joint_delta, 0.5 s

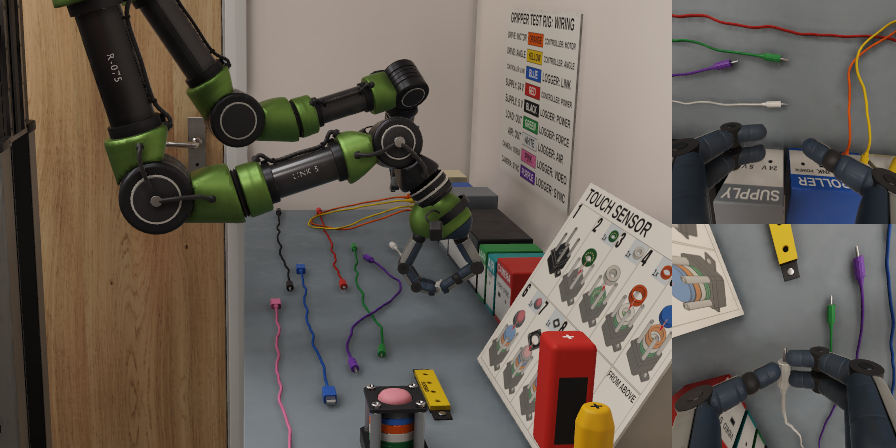R joints -4 8 100 -11 -69 -164, 577 -201 87, 0 0 -100, -98 19 0, 5, tips 0 -12 127, 12 10 130, -12 11 130. L joints 11 25 81 -39 -95 -109, 608 398 122, 0 0 -100, 1 100 0, 34, tips 0 26 130, 12 -25 130, -12 -25 130. Torso joints 730. Base. Camera 290 -1570 527, 9 97 -23, 100 -9 1

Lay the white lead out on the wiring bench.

R464514474350433745495t500507496i500494497m500494497 L501493448502546537501t500500500i500500501m500499501 B500500500
